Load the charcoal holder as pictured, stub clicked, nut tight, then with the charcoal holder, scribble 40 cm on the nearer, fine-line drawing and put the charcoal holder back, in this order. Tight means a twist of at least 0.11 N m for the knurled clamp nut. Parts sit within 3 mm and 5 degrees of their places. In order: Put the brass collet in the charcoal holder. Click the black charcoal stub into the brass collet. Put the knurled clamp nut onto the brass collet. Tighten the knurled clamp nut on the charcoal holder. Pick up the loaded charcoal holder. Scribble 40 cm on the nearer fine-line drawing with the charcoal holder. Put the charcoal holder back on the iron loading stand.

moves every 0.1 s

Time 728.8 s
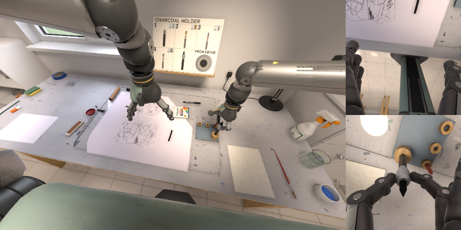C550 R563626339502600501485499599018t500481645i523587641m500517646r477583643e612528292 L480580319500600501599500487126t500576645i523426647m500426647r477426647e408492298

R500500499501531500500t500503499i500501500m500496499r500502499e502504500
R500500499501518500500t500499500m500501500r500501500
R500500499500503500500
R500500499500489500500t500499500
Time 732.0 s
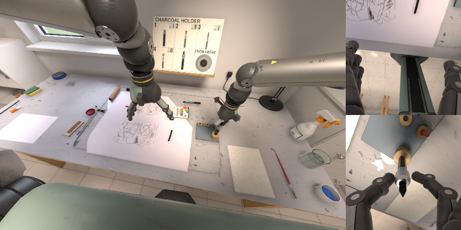C550 R563626339502600502586498552024t500478645i523603629m500520647r477603628e608519291 L480580319500600500599500487126t500576645i523426647m500426647r477426647e408492298

R500500499500492499500t500505500m500495500
R500499499500497500500t500502499m500497499
Rt500505498i500496503m500491497r500498502
Rt500509497i500494505m500485494r500494505
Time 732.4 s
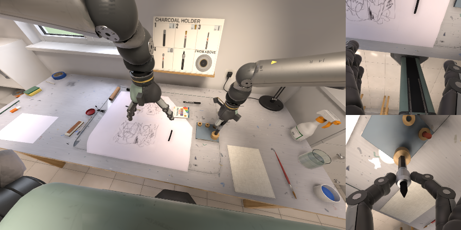C550 R563626339502600501583498556020t500480645i523601630m500518646r477602630e608519291 L480580319500600500599500487126t500576645i523426647m500426647r477426647e408492298

R500499499500501500500t500510497i500494505m500484494r500492506
R500499499500506500500t500511496i500494505r500493506
R499499499500513500500i500494505r500494505
R499499499501525500500i500493505m500485494r500493505
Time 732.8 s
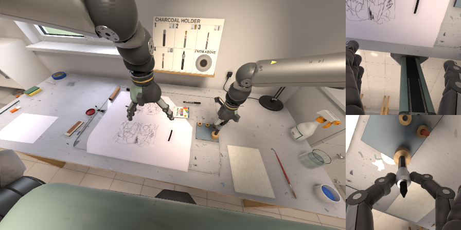C550 R563626339502600501590498543018t500481644i523594636m500517646r477594636e608519291 L480580319500600500599500487126t500576645i523426647m500426647r477426647e408492298

R500499499501537500500i500493504
R500499498501546500500i500493504
R500499499501552500500i500493504r500495503
R500499499501555501500i500493504r500495503
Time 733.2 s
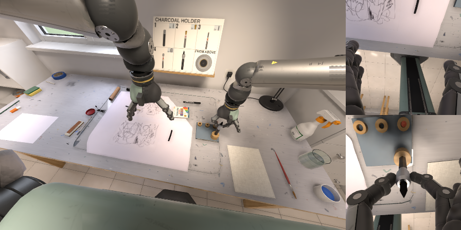C550 R563626339502600501597498474018t500481644i523586641m500517646r477587641e610523292 L480580319500600500599500487126t500576645i523426647m500426647r477426647e408492298

R500499499501556501500i500493504r500495503
R500499499501555500500i500494503e502508502
R500499499501555500500
R499499499502555500500
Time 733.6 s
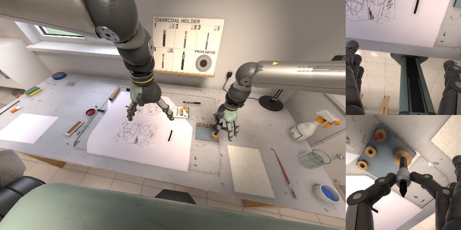C550 R563627339502600501546500411018t500481644i523579644m500517646r477584643e612528292 L480581319500600501599500487126t500576645i523426647m500426647r477426647e408492298

R499499499502555500500e498499501
R499499500501556501500
R499499500501555501500e500503501
R500499500501556500500e497499502
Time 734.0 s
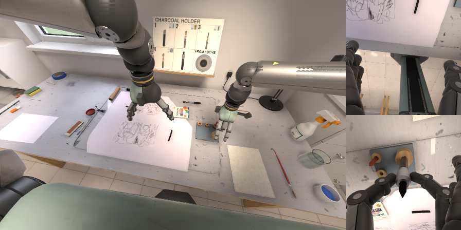C550 R563627339502600501465502406018t500481644i523579645m500517646r477584643e613529292 L480580319500600500599500487126t500576645i523426647m500426647r477426647e408492298

R500499500501555500500e497496501
R500499499502555500500
R500499499502555500500e501501500
R500499500501555501500e498497501
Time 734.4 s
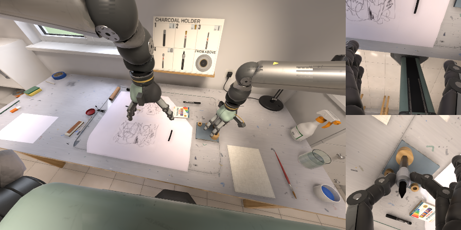C550 R563627339502600501407502462018t500481644i523579645m500517646r477584643e612528292 L480580319500600501599500487126t500576645i523426647m500426647r477426647e408492298

R500499500501555501500
R500499499501555500500e500504501
R500499499501555500500e497497501
R500499499501555500500
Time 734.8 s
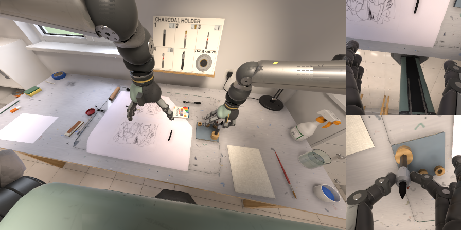C550 R563626339502600501410501543018t500481644i523579645m500517646r477584643e612528292 L480580319500600500599500487126t500576645i523426647m500426647r477426647e408492298

R500499499501555500500e500502501
R500499499501555500500e498497501
R500499499502555500500
R500499498501550500500e501504501
